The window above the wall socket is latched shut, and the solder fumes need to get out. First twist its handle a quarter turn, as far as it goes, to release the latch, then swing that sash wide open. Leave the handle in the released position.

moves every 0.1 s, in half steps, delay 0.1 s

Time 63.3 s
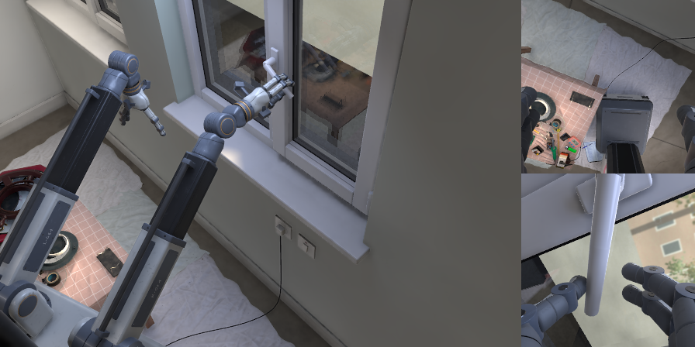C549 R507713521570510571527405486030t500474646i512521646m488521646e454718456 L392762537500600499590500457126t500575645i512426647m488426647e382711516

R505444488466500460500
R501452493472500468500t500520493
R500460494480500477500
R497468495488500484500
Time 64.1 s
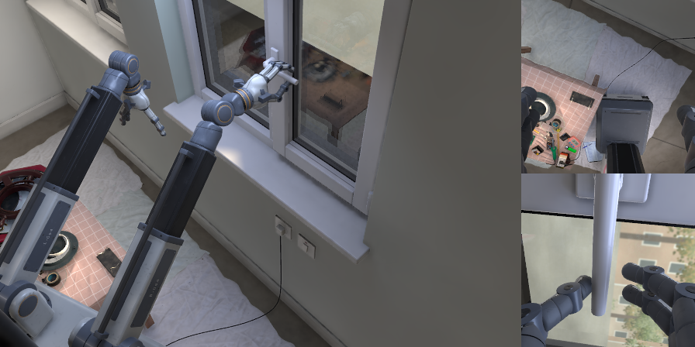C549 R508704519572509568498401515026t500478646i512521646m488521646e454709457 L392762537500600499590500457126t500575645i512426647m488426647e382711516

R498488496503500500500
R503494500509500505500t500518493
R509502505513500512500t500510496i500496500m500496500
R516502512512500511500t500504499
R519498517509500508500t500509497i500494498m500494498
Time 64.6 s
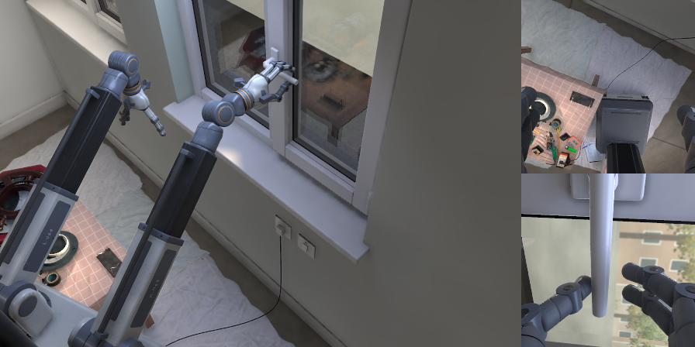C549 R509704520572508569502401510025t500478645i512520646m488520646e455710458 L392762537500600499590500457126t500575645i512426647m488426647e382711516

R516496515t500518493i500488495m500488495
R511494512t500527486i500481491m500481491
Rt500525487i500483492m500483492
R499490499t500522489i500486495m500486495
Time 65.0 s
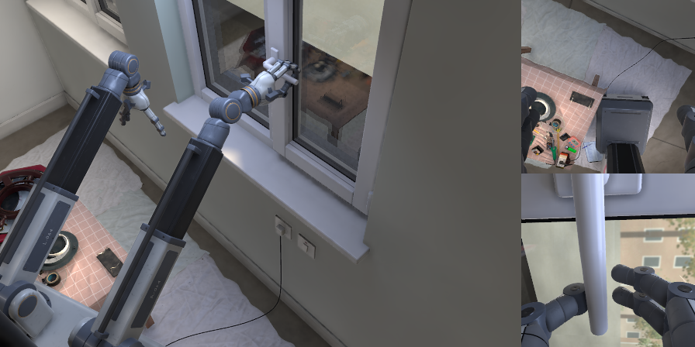C549 R513704523572508569506400506001t500490641i512508642m488508642e459710461 L392762537500600499590500457126t500575645i512426647m488426647e382711516

R492486491500498500500
R486486485500496500500t500519491
R480486474500492500500i500493497m500493497
R469486462500486500500t500518491i500495498m500495498
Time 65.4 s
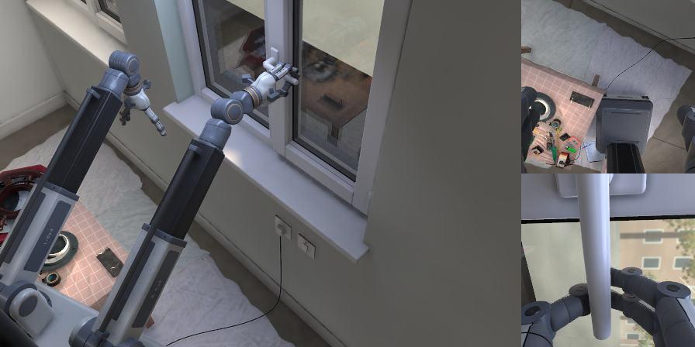C549 R513705523571508570505400505000t500493641i512500640m488500640e459710460 L392762537500600499590500457126t500575645i512426647m488426647e382711516

R463484448500482500500t500515493i500497499m500497499
R458484439500478500500t500511494i500499500m500499500
R457486430500474500500t500509495i500502500m500502500
R457488425500472500500t500508496i500503501m500503501
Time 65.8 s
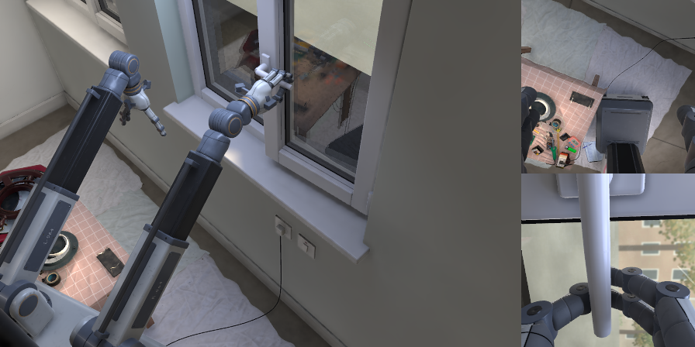C549 R508704516562506578504400505000t500492642i512500641m488500641e458712449 L392762537500600499590500457126t500575645i512426647m488426647e382711516

R458488418500470500500t500507497i500504501m500504501
R462490413500468500500
R467492410500466500500t500509496i500501501m500501501
R470492410500466500500t500511495
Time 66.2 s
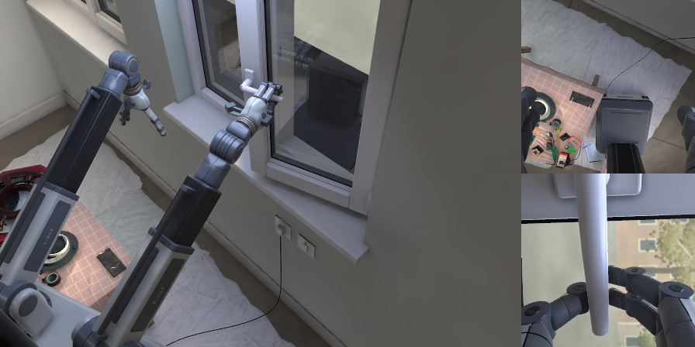C549 R500704502545505589502400504000t500489644i512504642m488504642e459713430 L392762537500600499590500457126t500575645i512426647m488426647e382711516

R476492409500466500500t500512495i500498500m500498500
R480492408500466500500
R486492405500466500500t500511495i500499500m500499500
R490492406500466500500t500510495i500501500m500501500
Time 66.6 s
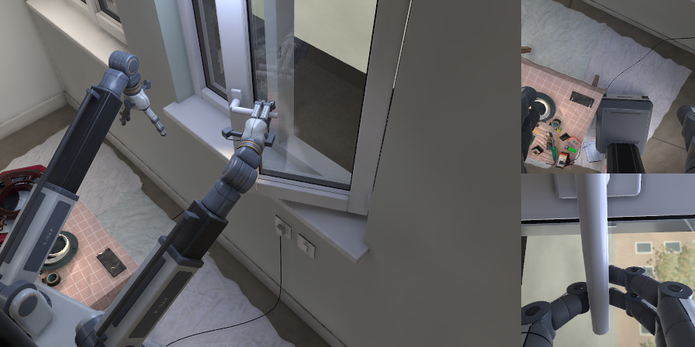C549 R495704485523503597501400503000t500489644i512503642m488503642e465715411 L392762537500600499590500457126t500575645i512426647m488426647e382711516

R496492405500466500500t500508496i500503501m500503501
R500492406499466501500t500507497i500504501m500504501
R506492409499468501500t500507497
R510494410500468500500t500509496i500501500m500501500
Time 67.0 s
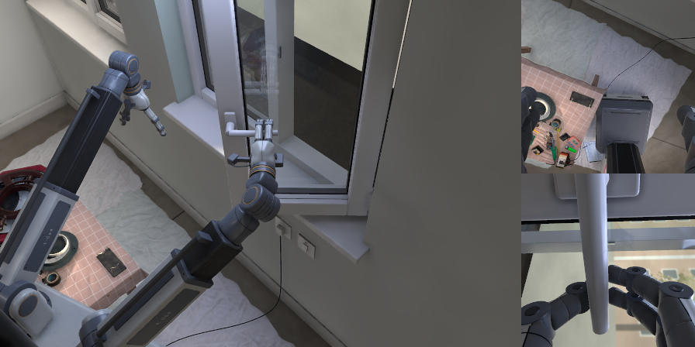C549 R494703468501503600500400503001t500487644i512505643m488505643e475715396 L392762537500600499590500457126t500575645i512426647m488426647e382711516

R515494414500468500500t500512494i500498499m500498499
R518494417500470500500t500514494i500497499m500497499
R521494422500472500500t500514493i500497499m500497499
R522492426500474500500
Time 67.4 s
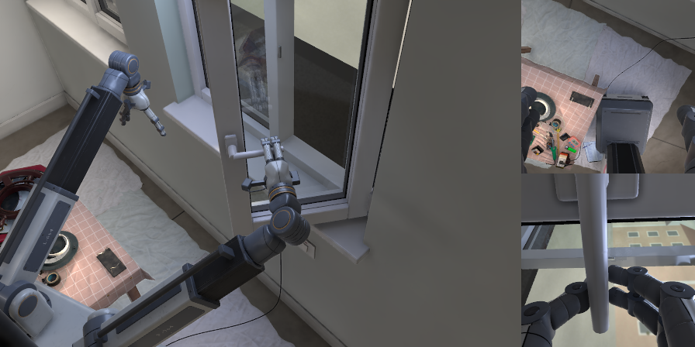C549 R497703452480502598499400502001t500487645i512505643m488505643e488715385 L392762537500600499590500457126t500575645i512426647m488426647e382711516

R523492432500474500500t500512494
R522492439500476500500i500501500m500501500
R521492446500480500500t500511495
R518492452499484501500i500501501m500501501
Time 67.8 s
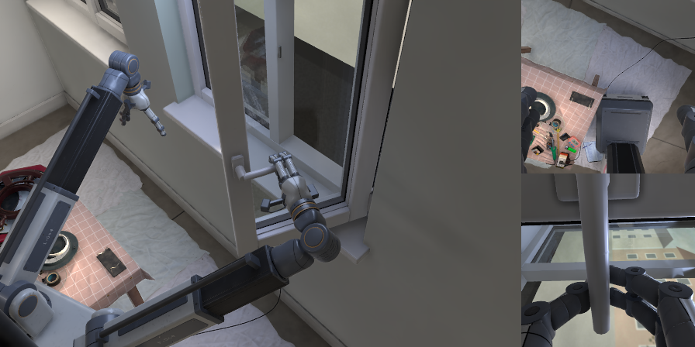C549 R502704440464501593499400501000t500488644i512503642m488503642e502714378 L392762537500600499590500457126t500575645i512426647m488426647e382711516

R514492459499486501500
R511492467500488500500t500512494
R507492474500492500500t500511495
R504492480500494500500
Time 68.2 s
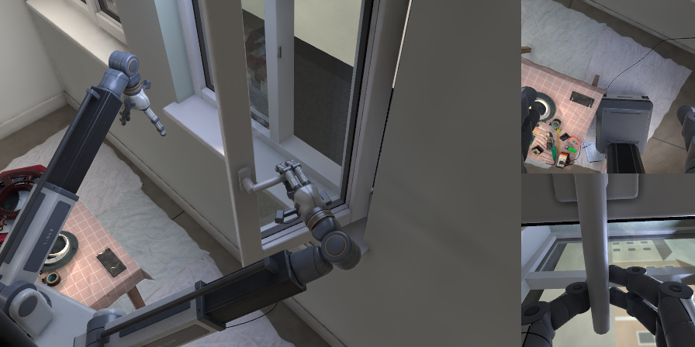C549 R505703434455501589500400501000t500487644i512505643m488505643e510714374 L392762537500600499590500457126t500575645i512426647m488426647e382711516

R500492484
Rt500510496i500501500m500501500
hold
hold
R496496489t500505499i500506503m500506503
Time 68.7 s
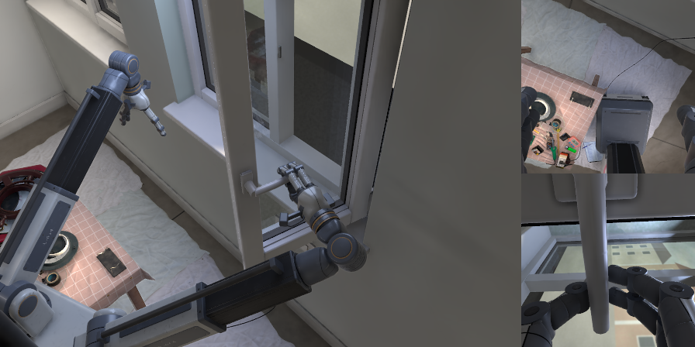C549 R506703432453500588500400501002t500486645i512505643m488505643e512714374 L392762537500600499590500457126t500575645i512426647m488426647e382711516

R496500489t500479506i500530508m500530508
R496504489t500453504i500554507m500554507
R498510493t500441498i500555501m500555501
R501510496t500458495i500542495m500542495
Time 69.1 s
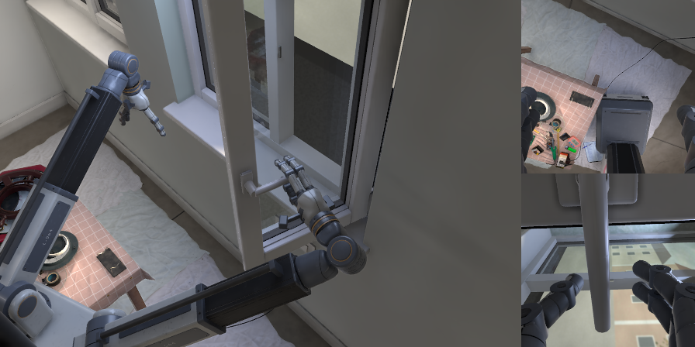C549 R506704431453500588500400500070t500456651i512543653m488543653e512714373 L392762536500600499590500457126t500575645i512426647m488426647e382711516

R505504488t500478494
R510500477
R515498465500502500500t500497499
R520496456t500499500
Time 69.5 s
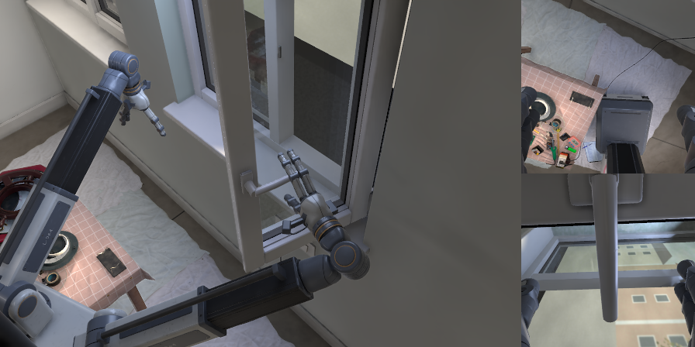C549 R508705428453501588500400501126t500425645i512573647m488573647e514715371 L392762537500600499590500457126t500575645i512426647m488426647e382711516

R522496450503504500500t500501501
R524498449504506501500
R521500446504508501500t500501500
R518500449503508503500
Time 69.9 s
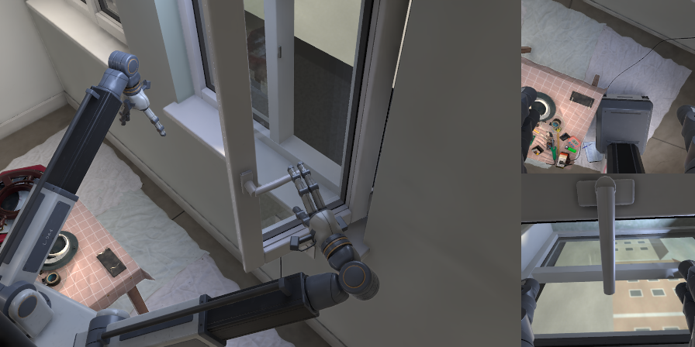C549 R513705418456499590501400499126t500425646i512573647m488573647e516716362 L392762537500600499590500457126t500575645i512426647m488426647e382711516

R517500454503508503500
R512498465504508501500
R507498477
R502498489501502501500
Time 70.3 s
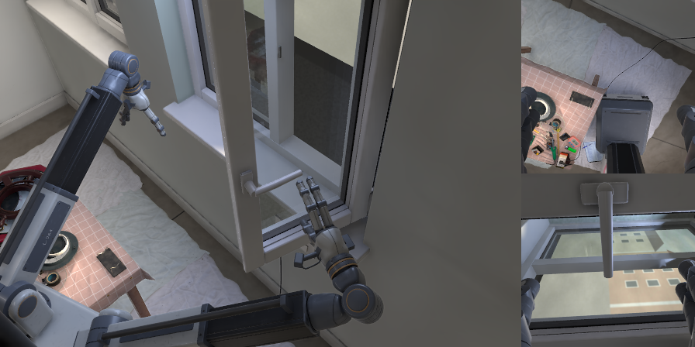C549 R516706409462496592501400496126t500425645i512573647m488573647e517718353 L392762537500600499590500457126t500575645i512426647m488426647e383711516

hold
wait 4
R496498502
hold
hold
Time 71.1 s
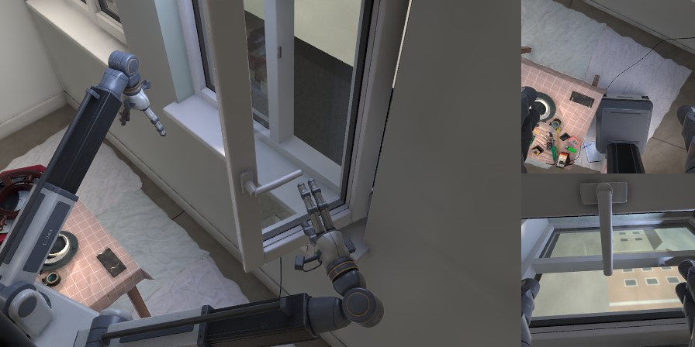C549 R516706409462495592502400496126t500425645i512573647m488573647e517718352 L392762537500600499590500457126t500575645i512426647m488426647e383711516

hold
hold
hold
hold
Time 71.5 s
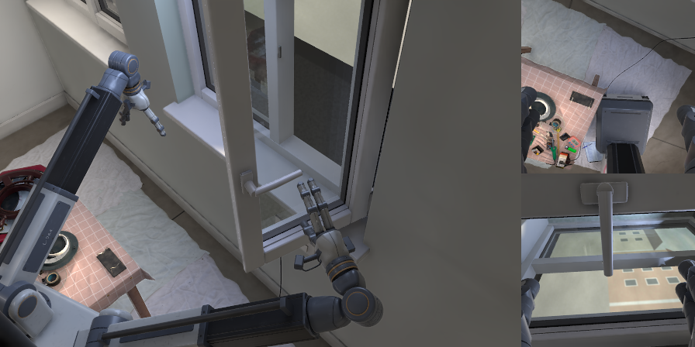C549 R516706409462495592502400496126t500425645i512573647m488573647e517719352 L392762537500600499590500457126t500575645i512426647m488426647e383711516

hold
hold
hold
hold
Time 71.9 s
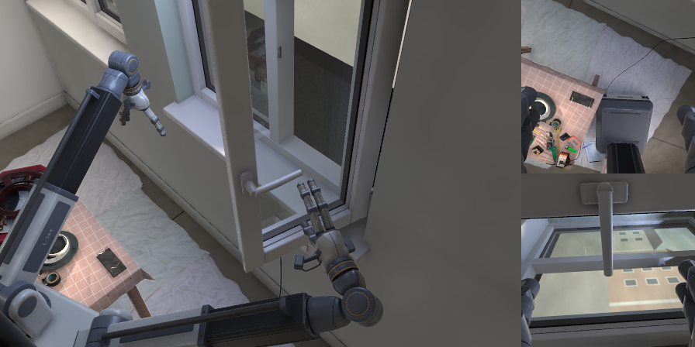C549 R516706409462495592502400496126t500425645i512573647m488573647e517719352 L392762537500600499590500457126t500575645i512426647m488426647e383711516

done
